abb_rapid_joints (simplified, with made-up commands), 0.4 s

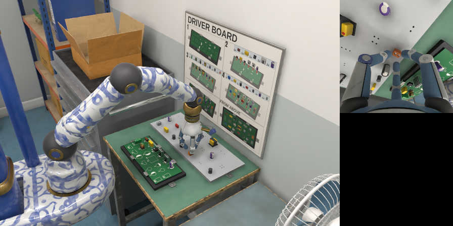R joints 22 40 31 94 -24 53 -172, 561 7 36, 0 1 -100, -98 -19 -1, 26, tips 0 -21 147, 18 11 147, -18 11 147. Torso joints 468. Base. Camera 92 -901 879, 32 77 -55, 92 -38 -1
MoveAbsJ [21.5,40.1,31.3,93.6,-24.1,52.9,-172.4], v10, fine, tool0;
g_MoveTo 26.1;
Set_thumb [0.0,-20.8,146.7];
Set_index [18.4,10.7,146.6];
Set_middle [-18.3,10.6,147.0];
Set_torso [468.3];
Set_base [0.0,0.0,0.0];

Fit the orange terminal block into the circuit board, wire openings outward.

MoveAbsJ [23.5,42.7,33.7,93.3,-27.1,52.8,-170.3], v40, fine, tool0;
g_MoveTo 17.4;
Set_thumb [0.0,-15.8,146.7];
Set_index [14.4,7.7,146.6];
Set_middle [-13.3,7.6,147.0];
Set_base [0.0,0.1,0.0];
